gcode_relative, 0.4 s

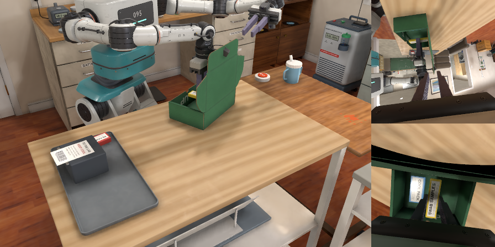R 488 -10 75, 0 0 -100, 3 -100 0, 34. L 562 193 292, 2 -96 -28, 100 3 -3, 26. Base. Camera 1142 -991 695, -51 67 -54, 80 60 -1

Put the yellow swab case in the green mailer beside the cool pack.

T1 G91 G1 X-0.3 Y-0.2 Z-50.8 A-0.1 B0.1 C0.0 S49.6
